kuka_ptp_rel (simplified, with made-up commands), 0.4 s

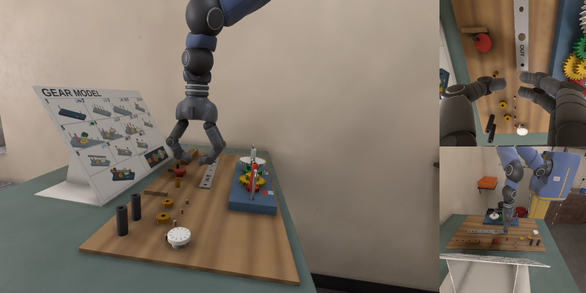R joints -32 126 5 111 -51 17 -40, 623 -597 86, -1 -1 -100, -98 18 1, 22, tips 0 -23 158, 15 21 160, -15 22 160. Torso joints 603. Base. Camera 543 -32 272, 3 -97 -24, -100 -4 6

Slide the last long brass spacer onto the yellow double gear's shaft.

PTP_REL {A1 -7.27, A2 2.76, A3 4.07, A4 -4.51, A5 2.71, A6 0.91, A7 1.26}
GRIP(21.5)
